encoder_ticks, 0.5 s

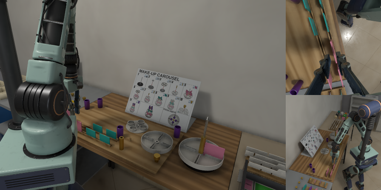R joints -67 27 20 123 -17 33 144, 76 396 133, 1 0 -100, -71 -71 0, 20. Torso joints 368. Base. Camera 159 -562 639, 25 88 -40, 97 -26 5
1291,2354,2273,3445,1853,2423,3684,20,368,0,0,2048

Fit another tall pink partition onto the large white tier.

1252,2427,2225,3451,1814,2342,3717,20,368,0,0,2048
